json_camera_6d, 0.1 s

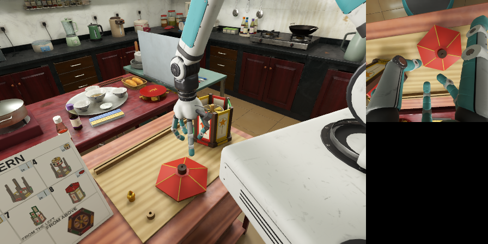R 28 46 731, 9 84 53, -95 -9 31, 48, tips 0 -32 147, 112 -36 130, 19 26 147, -19 26 146, -113 -37 129. Base. Camera 642, -3 -83 -56
{"arm": {"position": [0.028, 0.046, 0.731], "rotation": [-0.310, 0.529, -0.790, -0.947, -0.094, 0.308], "gripper": 0.048, "thumb": [0.000, -0.032, 0.147], "index": [0.112, -0.036, 0.130], "middle": [0.019, 0.026, 0.147], "ring": [-0.019, 0.026, 0.146], "little": [-0.113, -0.037, 0.129]}, "base": [0.000, 0.000, 0.000]}

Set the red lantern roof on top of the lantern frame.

{"arm": {"position": [0.005, 0.100, 0.731], "rotation": [-0.362, 0.513, -0.778, -0.928, -0.120, 0.353], "gripper": 0.048, "thumb": [0.000, -0.032, 0.147], "index": [0.113, -0.037, 0.129], "middle": [0.018, 0.025, 0.147], "ring": [-0.018, 0.025, 0.146], "little": [-0.112, -0.037, 0.130]}, "base": [0.000, 0.000, 0.000]}
